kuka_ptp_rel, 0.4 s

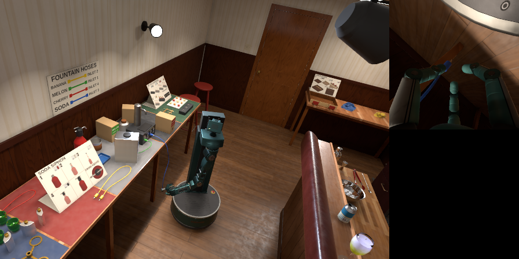R joints 78 3 68 -64 -89 -38, -22 -349 292, -43 -38 -82, 89 -34 -31, 39, tips 0 -28 152, 24 14 152, -24 14 152. Torso joints 279. Base. Camera 1753 -491 2223, -83 15 -53, 8 98 16

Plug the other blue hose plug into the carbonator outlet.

PTP_REL {A1 4.53, A2 5.06, A3 -12.60, A4 -3.11, A5 6.52, A6 5.14}
